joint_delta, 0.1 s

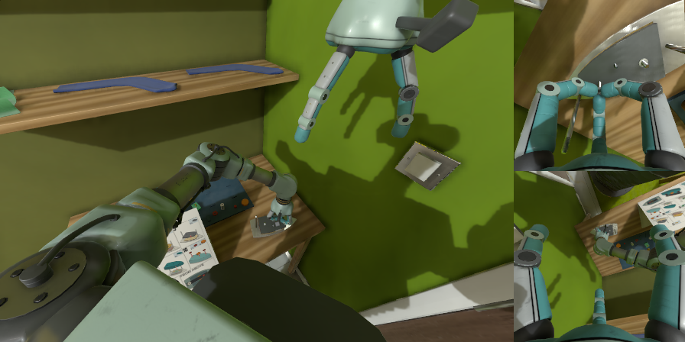R joints 160 -2 -133 83 -43 98 108, 383 24 619, 0 0 -100, 0 100 0, 142, tips 0 -82 147, 71 41 147, -71 41 147. L joints 74 20 -112 78 99 -71 31, 512 112 42, 0 0 -100, -61 79 0, 6, tips 0 11 132, 10 -5 132, -9 -6 132. Torso joints 462. Base. Camera 101 36 746, 65 30 -70, 42 -91 0

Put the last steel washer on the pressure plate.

L496498498498491504507494t500495496i496503497m504503497 B500500500
